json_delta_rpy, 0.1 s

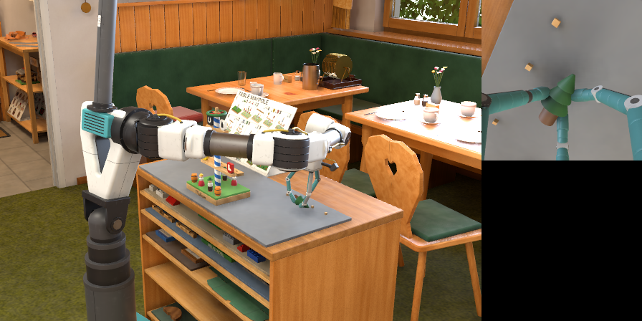R 572 -332 809, 4 26 -97, -99 12 -1, 26, tips 0 -23 199, 14 10 198, -15 10 198. Base. Camera -987 -1546 1628, 68 66 -32, 69 -72 0

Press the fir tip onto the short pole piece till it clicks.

{"arm": {"position": {"x": -0.6, "y": 0.4, "z": -2.9}, "rotation": {"roll": -0.1, "pitch": 0.2, "yaw": -0.4}, "grip": 0.06}}
